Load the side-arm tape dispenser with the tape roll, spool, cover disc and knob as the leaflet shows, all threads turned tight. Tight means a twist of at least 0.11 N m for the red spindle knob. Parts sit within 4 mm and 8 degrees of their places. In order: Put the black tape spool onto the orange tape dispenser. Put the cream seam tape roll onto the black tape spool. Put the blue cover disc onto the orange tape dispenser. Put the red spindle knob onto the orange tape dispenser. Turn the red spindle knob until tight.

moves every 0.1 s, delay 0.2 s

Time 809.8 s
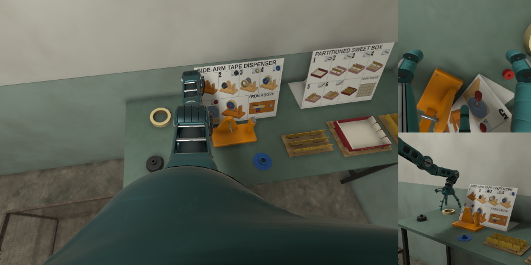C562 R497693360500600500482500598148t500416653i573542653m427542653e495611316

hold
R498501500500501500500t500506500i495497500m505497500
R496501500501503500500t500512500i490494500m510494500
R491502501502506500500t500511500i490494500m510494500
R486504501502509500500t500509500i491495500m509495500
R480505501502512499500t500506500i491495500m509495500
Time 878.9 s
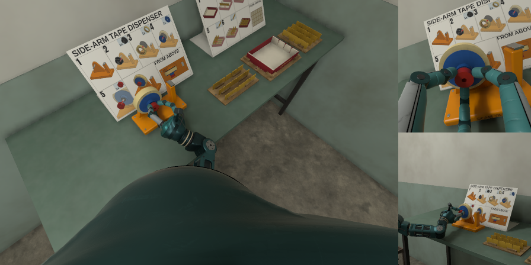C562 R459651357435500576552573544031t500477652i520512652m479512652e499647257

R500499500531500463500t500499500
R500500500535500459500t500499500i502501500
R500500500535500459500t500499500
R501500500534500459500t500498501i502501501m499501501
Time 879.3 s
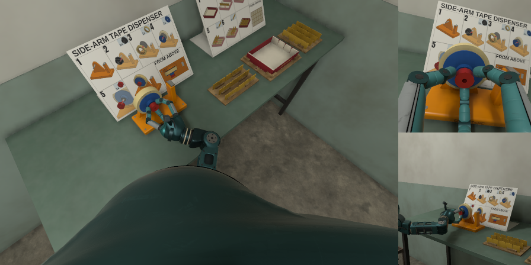C562 R459651357436500577575522563035t500475651i522513652m477513651e499647259

R500500500534500459500t500498501m498501501
R500500500534500459500t500498501
R500500500534500459500t500498500
R500501500534500459500
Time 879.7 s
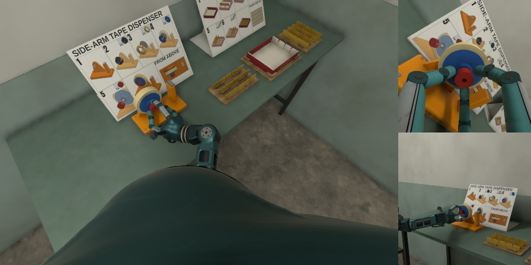C562 R459650357435499576564445553039t500473652i524514652m476514652e499647258

R500500500535500459500t500499500
R500500500535500459500
R500500500535501459500
R500501500535501460500
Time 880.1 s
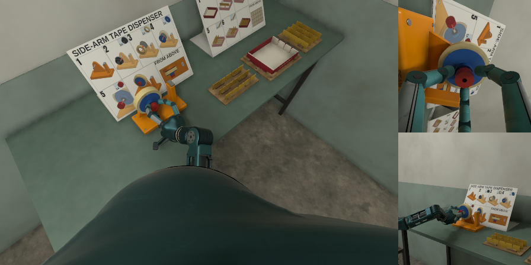C562 R459650357435500576514402511041t500471652i525514652m476514652e498648252

R501501499534501460500
R501500500535501459500
R501500500535501460500t500501500i499499500m501499500
R500500500530501466500t500505500i496498500m504498500
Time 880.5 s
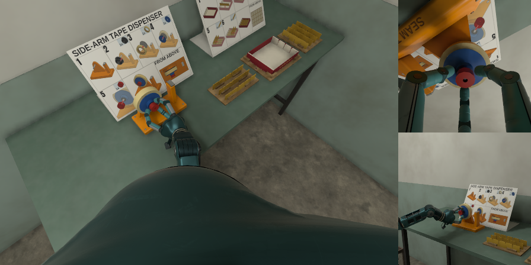C562 R460651357435500576455419462041t500471652i525514652m476514652e498648243

R499501499524501473500
R499501499515500483500t500505500i496497500m504498500
R500501499507500492500t500505500i496497500m504498500
R501500500503500497500t500500499i496497500m504498500
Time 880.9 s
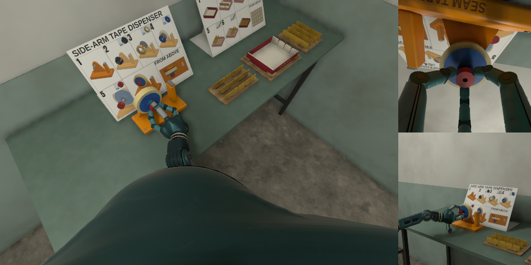C562 R459651357435500576428469438033t500475652i522512652m479512652e499648238

Rt500501500i499500500m501500500
R501500501494501507500t500509496i490494495m510494495
R501500501485501517500t500517493i481489489m519489489
R501500501476500528500t500517492i479488487m521488487
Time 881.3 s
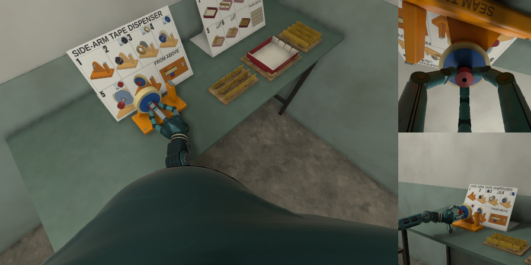C562 R459651357435500576427474437030t500476653i520511653m480512653e499647238

R501500501468500537500t500518491i476486485m523487486
R500500500465500541500t500520490i474485483m525486484
R500500500464499541500t500521489i471483481m527484482
R500500500465499541500
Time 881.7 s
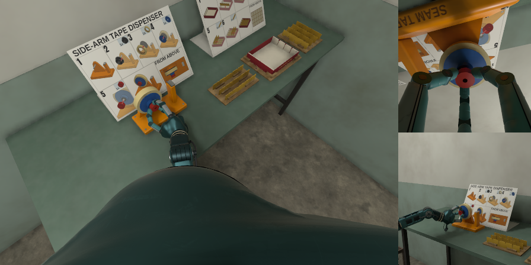C562 R460651358436500577450424458026t500479652i519511652m482511652e499648241

R500500499465499541500
R500500499464499541500m527485483
R500500500464499541500
R500499500465500540500
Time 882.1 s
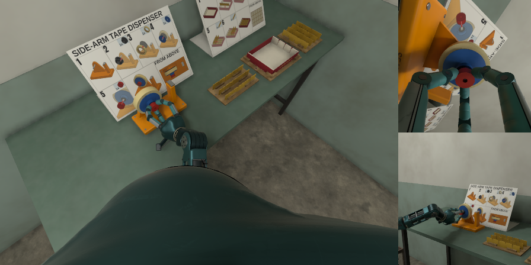C562 R459651357436500576508400506026t500479651i519511652m482511651e497648248

R500499500465500541500
R501499500466500541500
R501499500466500541500
R501499500466500541500
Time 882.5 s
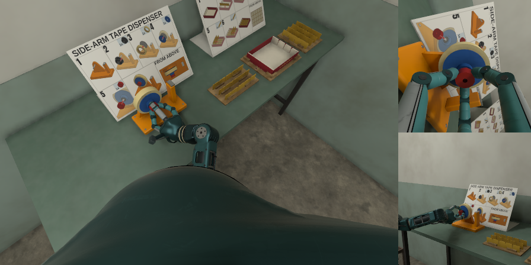C562 R459651357436500576560439551026t500479651i519511652m482510651e499647256

R501499500466500541500
R501499500465500541500
R501499500466500540500
R501499500470500536500
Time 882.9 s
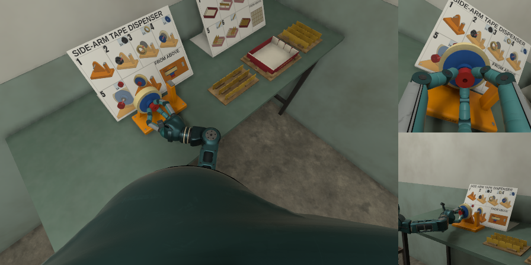C562 R459651357435500576576514564026t500479651i519511652m482510651e500647260

R501500500476500529500
R501500500485501517500
R501500500495501506500
hold
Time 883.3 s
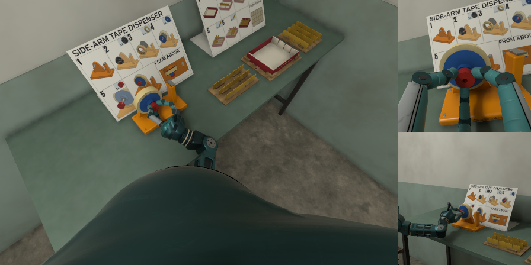C562 R459651357435500576554570547026t500479651i519511652m482510651e499647259

hold
R501500500499500501500t500513494i482489490m517491491
Rt500502499i497498499m503498499
R501500500499500501500t500499500i501500500m499500500
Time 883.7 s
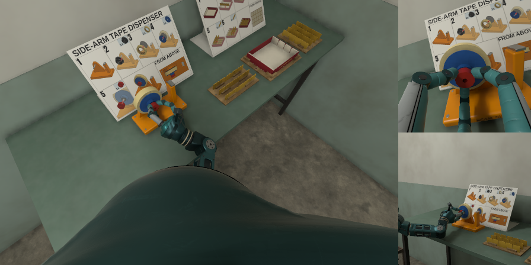C562 R459651357435500576552573545026t500479651i519511652m482510651e499647258

R501500500500501500500t500499500i501501500m499501500
R501500500508501491500t500499500i501501500m499501500
R500500501517500480500t500498500i502501500m499501500
R500499501526500470500t500497499i503502499m497502499
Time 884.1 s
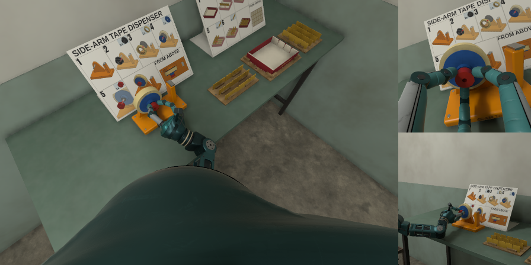C562 R459651357435500576552573544031t500476652i521512652m480512652e499647258

R500499500532500462500
R500500499535500459500t500498500i502501500m498501500
R500500500535499459500i502501501m498501501
R500500500534500459500t500498501
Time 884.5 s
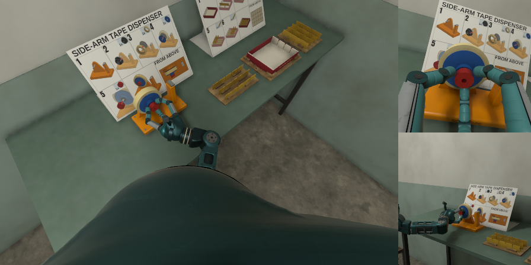C562 R459651357436500577575518563037t500473651i523513652m477513651e499647259

R500500500534500459500
R500501500534500459500
R500500500534500459500
R500500500535500459500
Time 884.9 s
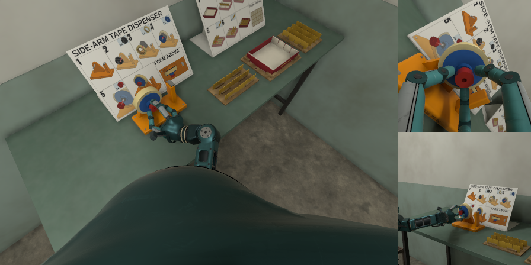C562 R459651357435499576562441552040t500472652i525514653m476514652e499647258

R500500500535500459500
R500501500535501459500
R500500500535501460500
R500500499534501460500
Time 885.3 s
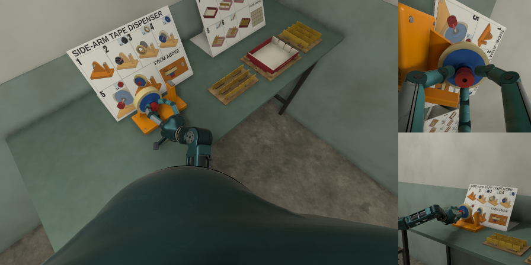C562 R459651358435500576510401509040t500472652i525514653m476514652e498648252

R500500499534501459500
R501500500535501459500
R501501500534501461500t500502500i497498500m502499500
R500501500529501467500t500504500i495497500m504498500
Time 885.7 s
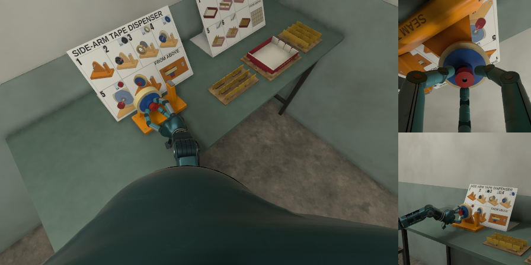C562 R459650357435500576453422460040t500472652i525514653m476514652e498648243

R499501500523500474500
R500500500514500485500t500504500i495497500m504498500
R500500500506500494500t500504500i500500499m504498500
R501500500502501498500t500499500m504498500
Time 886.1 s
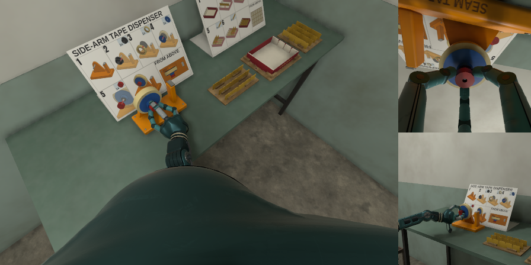C562 R459651357435500576427471438033t500475652i521512653m479512652e499648239

R501500500500501500500t500501500i497498499m501499500
R501500500492500509500t500509496i486492494m511493494
R501500501483500520500t500517493i477487489m520488489
R501500501474501530500t500514494i480489490m518490490
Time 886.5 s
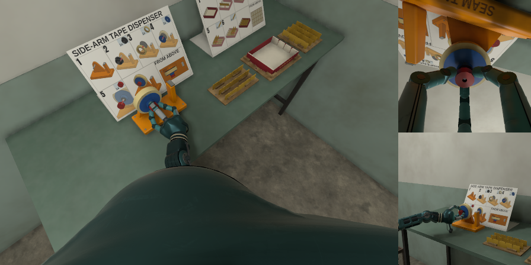C562 R459651357435500576427473438031t500476652i520512652m480511653e499648238

R501500500468500538500t500515493i478488488m520488488
R500500500465499541500t500516492i476486486m523487486
R501500500464499541500t500519491i473485484m526485484
R501500500464499541500t500521489i471484481m528484481
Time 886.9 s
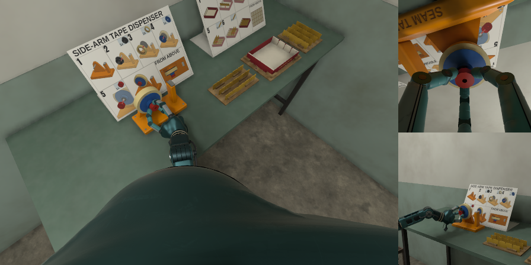C562 R460651358436499577452422459027t500478652i519511652m481511652e498648241

R501500500464500541500i471484481
R501500500464500541500i471484481
R501500500464499542500i471484481
R501500500465499542500
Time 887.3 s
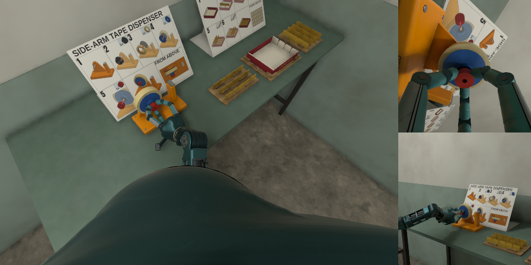C562 R459651357436500577510401508026t500479651i518511652m481511652e498648249

R501500500464500542500
R501500500464500541500
R501500500464499541500
R501500500465499542500
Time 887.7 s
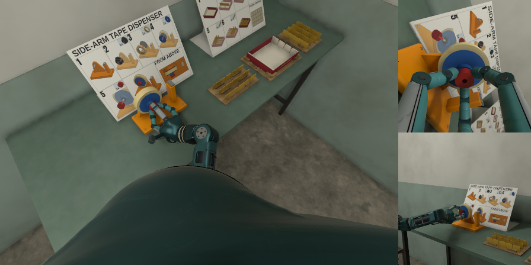C562 R459651357436500577562441552026t500479651i518511652m481511652e499647256

R501500500465500542500t500520490i471485481m528484481
R501500500465500541500i471485481
R501500500466500540500i471485481
R501500500470500535500i471485481
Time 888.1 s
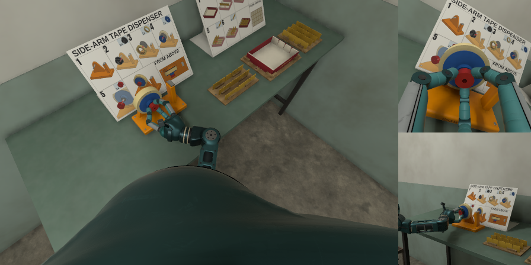C562 R459650357435500576575517564026t500479651i518511652m481511652e500647260

R501501500477500527500i471485481
R501501500488500515500i470485481
Ri470485481
Ri470485481
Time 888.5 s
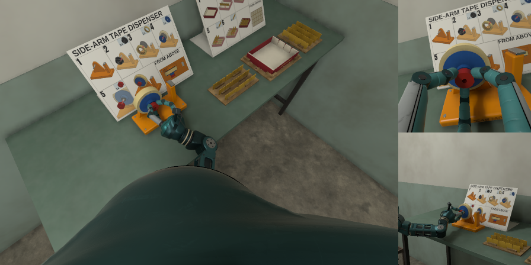C562 R459651358435500576554571546026t500479651i518511652m482511652e499647258

Ri470485481
R500500499500500500500t500516493i477489487m522488487
R500500499499500501500t500505498i492496497m508496497
R500500500498500501500t500499500i501500500m499500500
R500500500498500502500t500499500
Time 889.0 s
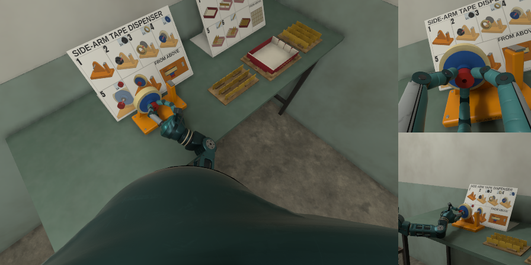C562 R459651358435500576552573545026t500479652i518511652m481511652e499647258

R500500500500500500500t500499500i501501500m499501500
R500500500508500491500t500498500i501501500m499501500
R500500500517500480500t500496499i503502499m497502499
R500500500526500470500
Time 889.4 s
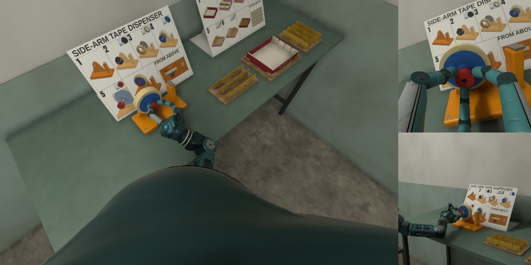C562 R459651357435500576552573545031t500476652i521512653m479512653e499647258

R500500501533500463500t500498500i503502500m497502500
R500500500535500459500
R500500500534500459500t500499501
R501500500534500459500
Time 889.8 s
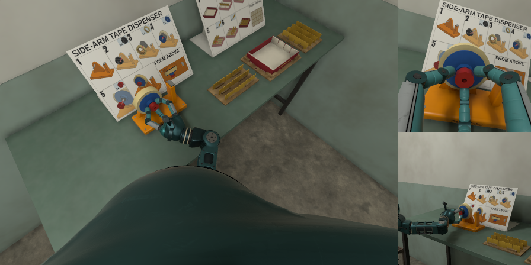C562 R459651358435499576575518564038t500473651i524514652m476514652e499647260

R500500500535500459500
R500500500535500459500
R500500500534500459500
R500500500534501459500
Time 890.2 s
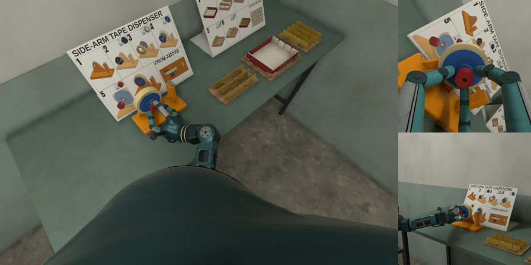C562 R459651358435499576562441552040t500472652i524514652m476514652e499647258

R500500500535501459500
R500500499535500459500
R500500500534500459500
R500500500534501460500
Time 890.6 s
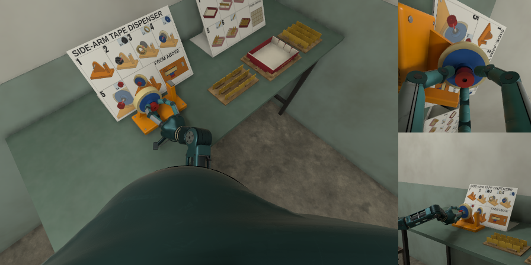C562 R459651358435499576510401508040t500472652i524514652m476514652e498648252

R500501500535501460500
R501501500535501459500
R501501500534501461500t500502500i498499500m502499500
R500500500530501467500t500504500i496498500m504498500
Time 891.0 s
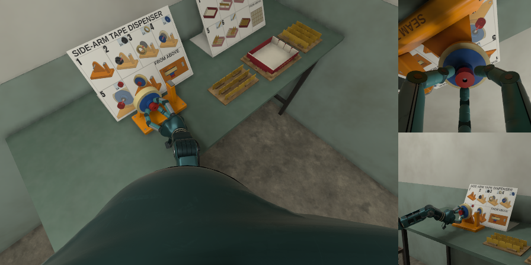C562 R459651358435500576453421460040t500472652i524514652m476514652e498648243

R500501499523501474500t500504500
R499500499513500485500t500504500i496498500m504498500
R500500500506500494500t500504500i496498500m504498500
R501500501503500497500t500502500i496498500m504498500
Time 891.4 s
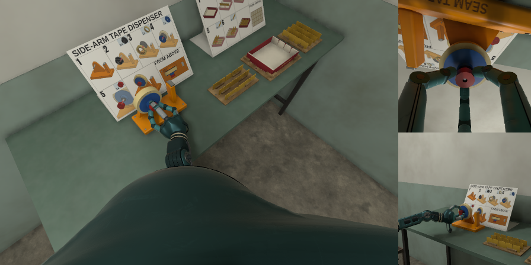C562 R459651357435500576427471438032t500476652i521512652m479512652e499648239

R501500500500501500500t500503499i495497498m505497498
R501500501492501509500t500512495i484491492m515491492
R501500501483501520500t500520490i474485484m525485484
R502500501474500531500t500522488i471483481m528484481
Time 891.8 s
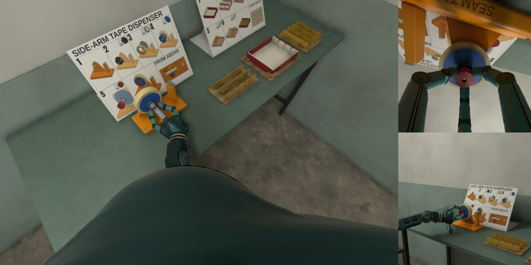C562 R459651357435500576427473438029t500477652i520511653m481511653e499648238

R501501501467500538500
R501501500465499540500
R501501500464499541500t500521489i473484482
R501501500464499541500
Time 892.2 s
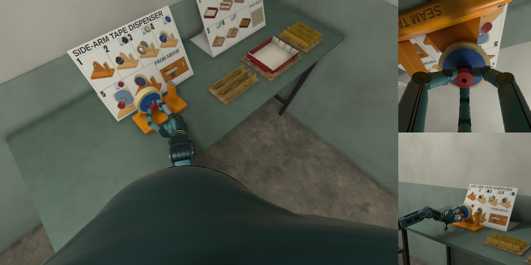C562 R459651358436500577452422460026t500479651i518511652m482510652e499648241

R501501500464499541500
R501501500464499542500
R501501500464499542500
R501501500464499541500
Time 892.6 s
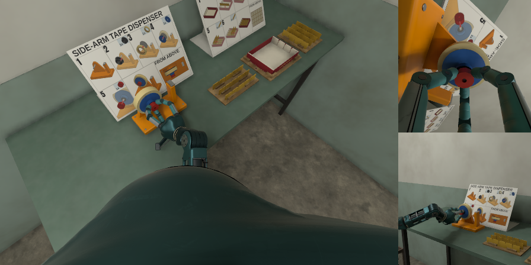C562 R459650358436500576510401508026t500479651i518511652m482510652e497648250

R501500500464499541500
R500500499464500541500
R500500499464500542500
R500500499465499542500
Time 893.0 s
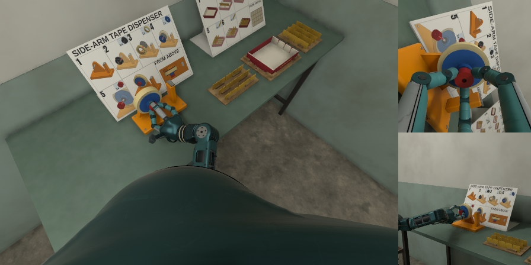C562 R459651358435500576562441552026t500478651i518511652m482510652e499647257

R500500499465499541500
R500500499465500541500
R500500499466500540500
R500500499471500534500
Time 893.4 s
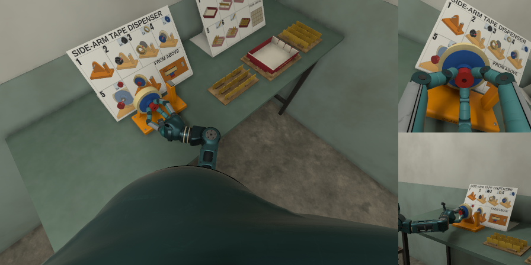C562 R459651358435501576575518564026t500479651i518511652m482510652e500647260

R500500499478500526500
R501500499488500515500
R500499499496501505500
R500499499
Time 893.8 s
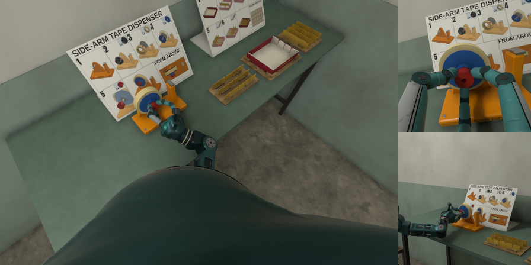C562 R459651358435500576554571546026t500478651i518511652m482510652e499647259

Rt500519491i476486484m524486485
R501499499501500500500t500515493i481489489m519489489
R500499499500500501500t500505498i493496497m507496497
R500499499499500502500t500499500i501500500m499500500
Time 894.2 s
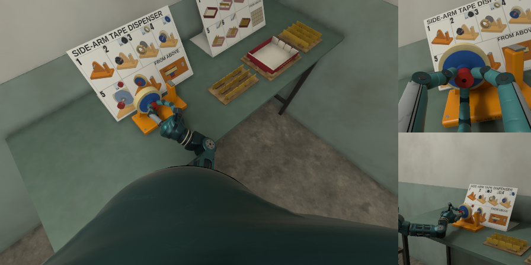C562 R459651358435500576553572544026t500478652i518511652m482510652e499647258

R500499499498500502500t500499500
R500499500500500500500t500498500i501501500m499501500
R500500500508500491500t500498500i501501500m499501500
R500500500517500480500t500496500i503502500m497502500
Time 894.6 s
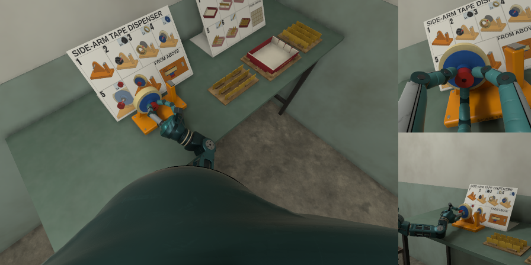C562 R459651358435500576551575543031t500476652i520512652m480512652e499647258

R500499500526500469500t500498499i503502499
R500499500532500462500
R500500500535500460500t500499500i502501500m498501500
R500501500535500459500
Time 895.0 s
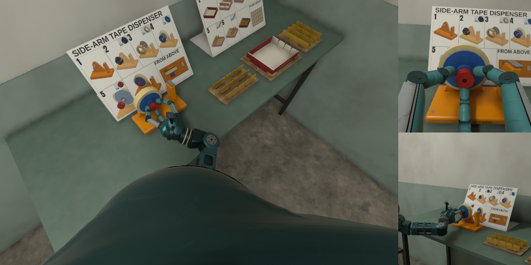C562 R459650358436500576571537560037t500473651i523513652m477513652e499647259

R501500500534500459500t500498501
R500500500534500459500
R500500500534500459500
R500500500535500459500
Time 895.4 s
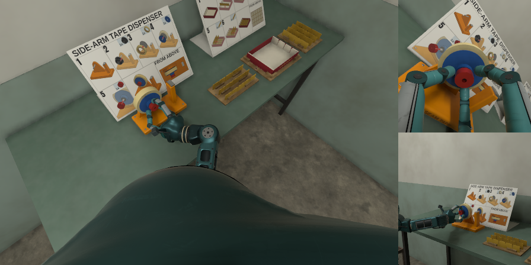C562 R459650358435499576570459559040t500472652i524514652m476514652e499647259

R500500500535500459500
R500500500534501459500
R500501500534501459500
R500500500535501459500
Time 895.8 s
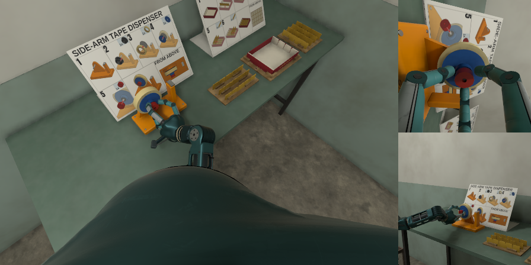C562 R459650358435499576526406521040t500472652i524514652m476514652e498647254

R501500500535501460500
R501501500535501460500
R501501500535501459500
R500500500533501460500t500502500i498499500m502499500
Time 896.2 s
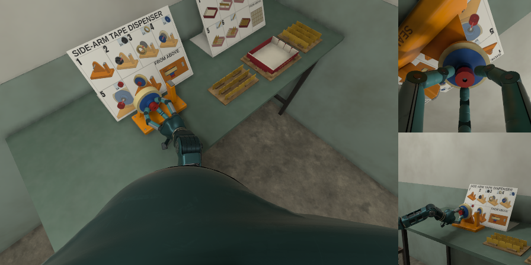C562 R459651358435500576466411470040t500472652i524514652m476514652e497648245

R500500500529501467500t500504500i496498500m504498500
R500501499523500475500
R499501499514500485500t500504500i496498500m504498500
R500500500506500493500t500504500i496498500m504498500
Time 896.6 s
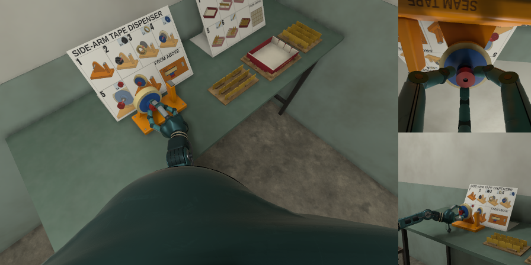C562 R459651358435500576430462440035t500474652i522513652m478513652e499648239

R501500500502500497500t500501500i496498500m504498500
R501500500500501500500i499500500m501499500
R501500501492501509500t500508496i488493494m512493494
R501500501483501520500t500518492i478487487m522487487
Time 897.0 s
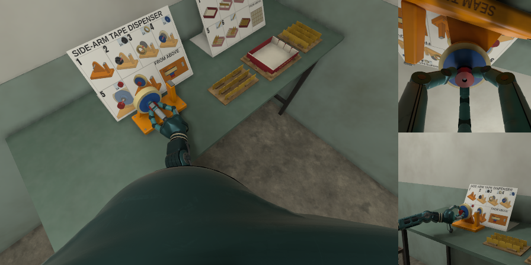C562 R459651357435500576426476437030t500476652i520511653m480512653e499648238

R501501501474500531500t500523488i471483480m529483480
R501501500467500538500t500521489m528484481
R500500500465499540500t500520490
R500500500464499541500m527485482
